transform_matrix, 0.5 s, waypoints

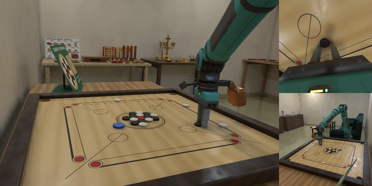R 719 -263 14, 0 0 -100, 98 -22 0, 30. Base. Camera 107 215 289, 91 -34 -23, -33 -94 5
matrix: 0.219 0.976 0.000 0.719 0.976 -0.219 0.004 -0.263 0.004 -0.001 -1.000 0.014; gripper: 0.030
base: 0.000 0.000 0.000

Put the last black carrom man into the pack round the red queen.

matrix: 0.397 0.918 -0.001 0.737 0.918 -0.397 0.005 -0.193 0.005 -0.003 -1.000 0.037; gripper: 0.028
base: 0.001 0.000 0.000
